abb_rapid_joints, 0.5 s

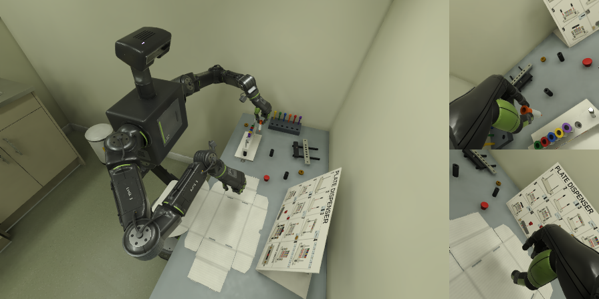R joints 77 48 -79 132 51 -80 64, 413 -104 173, 0 0 -100, 94 33 0, 28, tips 15 17 124, 15 76 125, 6 43 74, -10 40 66, -21 39 59. L joints 30 75 -21 126 62 -76 37, 432 330 197, 1 1 -100, -100 8 -1, 3, tips 15 -33 124, 16 -56 125, 7 -45 63, -10 -42 56, -22 -41 51. Torso joints 425. Base. Camera 525 -574 897, -22 66 -72, 95 32 1
T_ROB_R: MoveAbsJ [76.8,47.7,-78.8,131.7,51.2,-80.0,64.2], vmax, fine, tool0;
T_ROB_R: g_MoveTo 27.6;
T_ROB_R: Set_thumb [15.2,17.1,124.4];
T_ROB_R: Set_index [14.8,76.2,125.3];
T_ROB_R: Set_middle [6.2,43.2,73.9];
T_ROB_R: Set_ring [-9.7,39.9,65.8];
T_ROB_R: Set_little [-21.2,38.6,59.4];
T_ROB_L: MoveAbsJ [30.1,74.8,-20.9,125.8,62.3,-75.7,36.8], vmax, fine, tool0;
T_ROB_L: g_MoveTo 2.6;
T_ROB_L: Set_thumb [15.0,-33.0,124.3];
T_ROB_L: Set_index [16.0,-56.3,125.2];
T_ROB_L: Set_middle [6.8,-45.0,63.1];
T_ROB_L: Set_ring [-10.1,-41.7,56.4];
T_ROB_L: Set_little [-21.6,-41.5,51.2];
Set_torso [425.4];
Set_base [0.0,0.0,0.0];

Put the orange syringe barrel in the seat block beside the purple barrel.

T_ROB_R: g_MoveTo 27.4;
T_ROB_R: Set_thumb [15.0,16.3,124.4];
T_ROB_R: Set_index [14.5,76.7,125.3];
T_ROB_R: Set_middle [6.2,43.3,74.1];
T_ROB_R: Set_ring [-9.7,39.8,65.8];
T_ROB_R: Set_little [-20.8,38.7,58.8];
T_ROB_L: MoveAbsJ [27.0,75.9,-21.2,137.8,61.4,-75.7,42.2], vmax, fine, tool0;
T_ROB_L: g_MoveTo 0.0;
T_ROB_L: Set_thumb [16.0,-41.9,122.0];
T_ROB_L: Set_index [17.2,-48.1,122.3];
T_ROB_L: Set_middle [6.8,-45.1,63.3];
T_ROB_L: Set_ring [-10.1,-42.2,55.9];
T_ROB_L: Set_little [-21.2,-41.4,51.1];
Set_base [0.0,-0.1,0.0];
